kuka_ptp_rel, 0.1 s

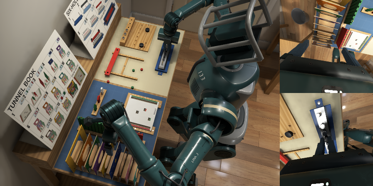R joints 86 83 -96 135 -97 83 -38, 306 -310 875, 0 2 -100, -100 1 0, 12. L joints 111 72 -83 105 -76 114 -144, 384 372 1084, -1 0 -100, 0 -100 0, 110. Torso joints 352. Base. Camera 223 770 2067, 11 -53 -84, -97 -26 4

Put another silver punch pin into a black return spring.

R: PTP_REL {A1 -0.03, A2 -0.05, A3 -0.02, A4 -0.07, A5 -0.03, A6 -0.04, A7 -0.01}
R: GRIP(0.2)
